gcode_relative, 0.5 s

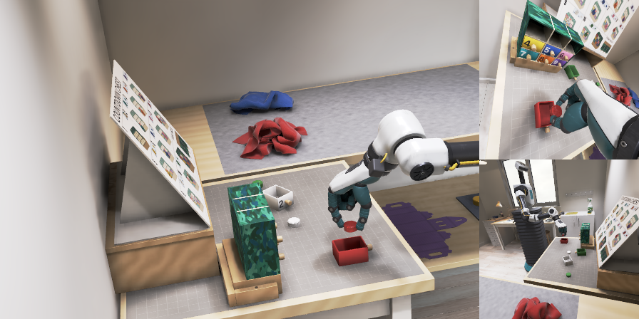R 490 -527 84, 0 0 -100, 69 -72 0, 13, tips 15 27 125, 15 66 126, 7 44 69, -10 41 61, -21 40 55. Base. Camera 1029 574 772, -26 -88 -40, -94 33 -11

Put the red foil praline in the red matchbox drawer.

G91 G1 X3.4 Y-2.7 Z-36.0 A-0.1 B0.2 C-1.0 S0.0
M100 (index) 0.2 -1.0 -0.4
M100 (middle) 0.1 0.1 -1.2
